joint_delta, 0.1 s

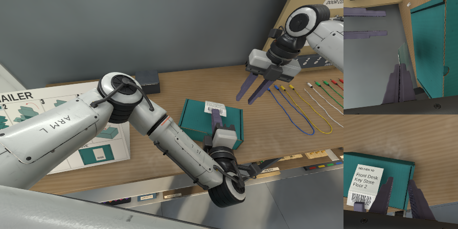R joints 77 32 -67 75 81 -97 45, 561 -185 166, 1 14 -99, -9 -99 -14, 34. L joints 76 -12 -120 97 5 -110 30, 485 -81 150, 98 4 -20, -20 2 -98, 0. Torso joints 393. Base. Head 10 52. Camera 144 13 554, 61 11 -79, 17 -98 0

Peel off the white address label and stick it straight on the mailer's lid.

R502474491491490497517500 L498503497501497502503499 B500500500 E499499
